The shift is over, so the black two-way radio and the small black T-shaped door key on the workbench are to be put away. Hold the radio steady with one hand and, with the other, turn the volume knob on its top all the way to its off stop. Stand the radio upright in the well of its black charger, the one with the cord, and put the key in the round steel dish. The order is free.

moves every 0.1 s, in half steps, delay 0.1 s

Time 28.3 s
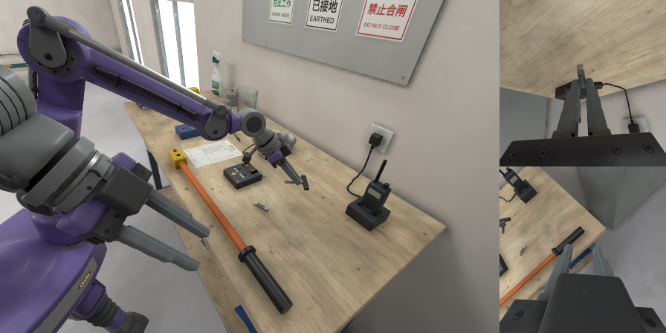C535 R487566297564577509481527406032e345517274 L545611395564577498503500600009e414522371

L500462608500496500500
L501468611500496500500
L499478614500496498500
L499488616502496498500
L499498616502494500500
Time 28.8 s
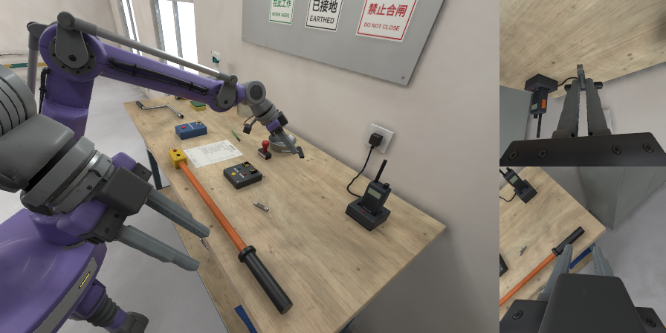C535 R487566297564577509481527406032e345517274 L544602424564576500500501600009e417524379

L501508613
L501520611500496500500
L501528611500494500500
L498536610
L499542604502496500500
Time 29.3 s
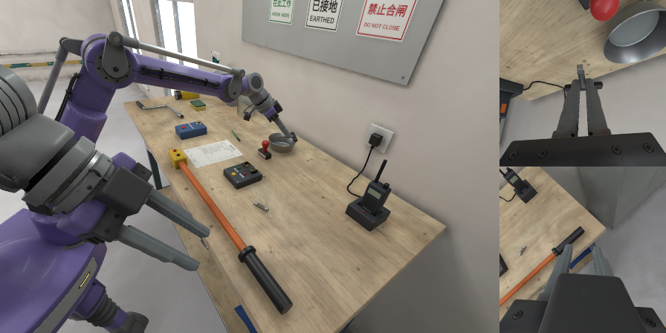C535 R487566297564577509481527406032e345517274 L544605456564576503496500600009e425532393

L499540589
L500536569500496500500
L499524543
L500512522
L499504508
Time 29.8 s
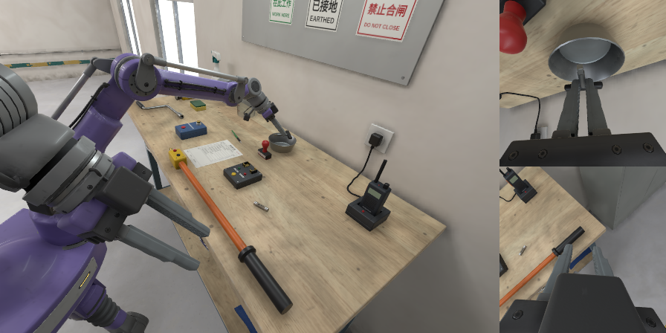C535 R488566297564577509481527406032e345517274 L544615478564576505493500600009e431543405

hold
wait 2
L500502500
L500506500
L500516500
L500528498
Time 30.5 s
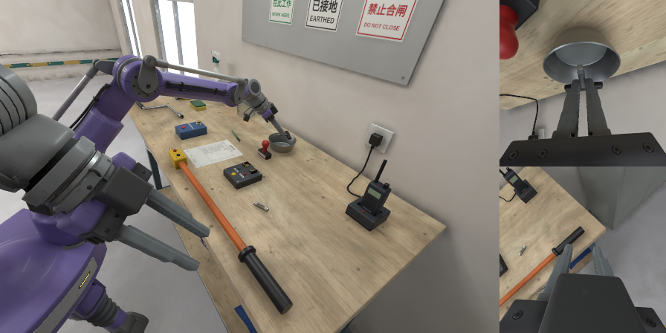C535 R487566297564577509481527406032e345517274 L544616479564576505493500600009e431544406

L498538498
L498540500
L498538500
L500534500
L502524500
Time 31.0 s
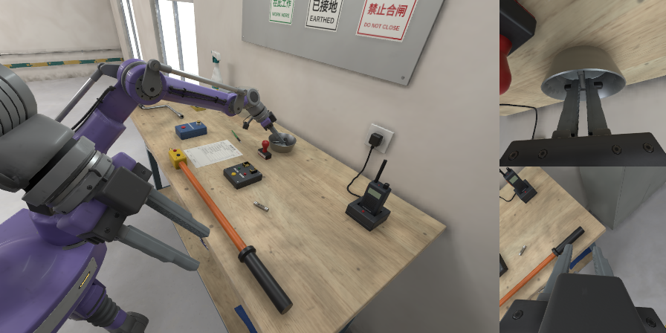C535 R487566297564577509481527406032e345517274 L544626479564576505493500600009e433546408

L502514500
L500508500
L500504500500500500510
L500502500500500500509
L500500500
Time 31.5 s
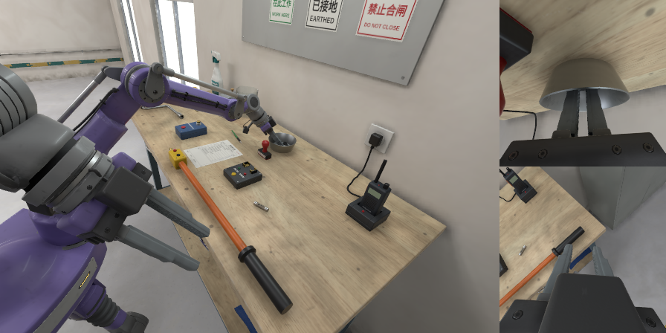C535 R487566297564577509481527406032e345517274 L544630479564576505493500600009e434548409

hold
hold
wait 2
L498496500
L496490501
L492476499
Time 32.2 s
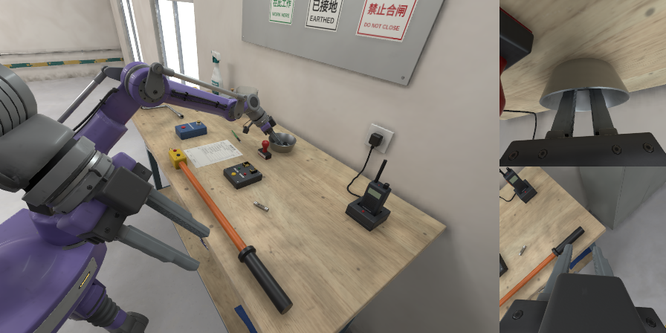C535 R487566297564577509481527406032e345517274 L544630479564576505493500600018e434548408

L487460498
L479444497
L471430499
L465418498
L461412497
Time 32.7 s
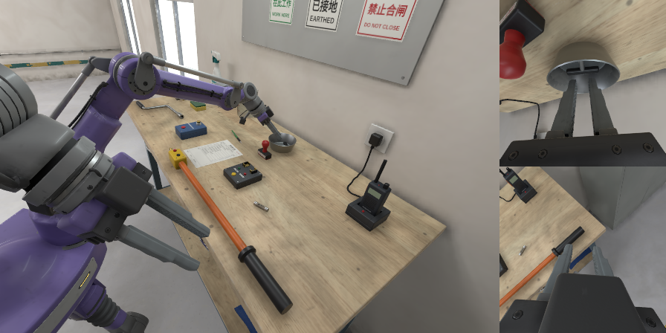C535 R488566297564577509481527406032e345517274 L539617479564576505493500600018e429541405

L461420497
L467432497
L480456499
L492478499
hold
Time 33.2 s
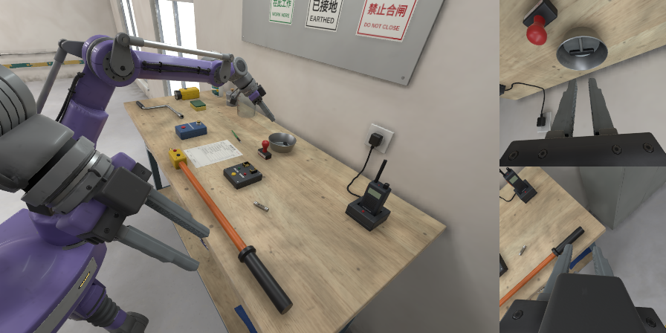C535 R487566297564577509481527406032e345517274 L530598478564576505493500600018e421532399

L500498500
hold
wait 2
L500502500
hold
hold
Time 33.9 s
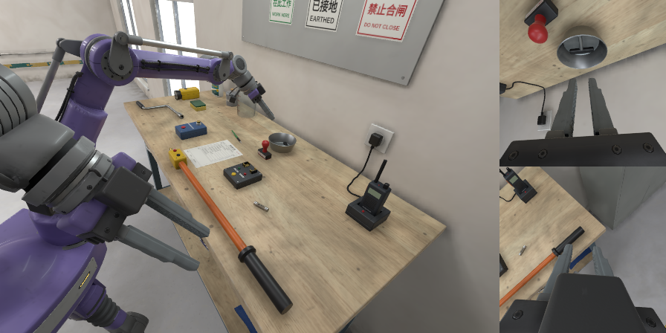C535 R487566297564577509481527406032e345517274 L530597478564576505493500600018e420532399

hold
hold
hold
hold
hold
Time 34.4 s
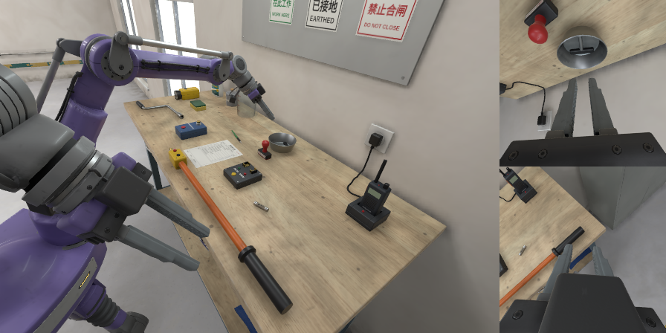C535 R487566297564577509481527406032e345517274 L530597478564576505493500600018e420532399

hold
hold
hold
hold
hold
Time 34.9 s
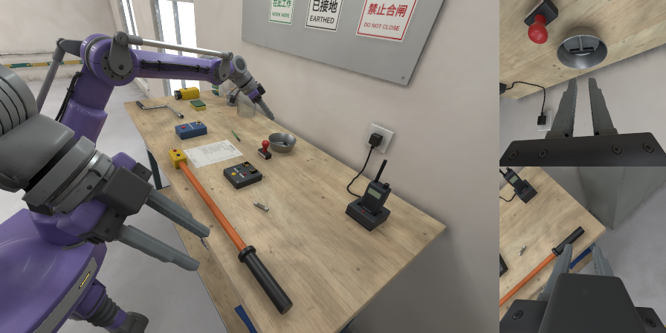C535 R487566297564577509481527406032e345517274 L530597478564576505493500600018e420532399

done
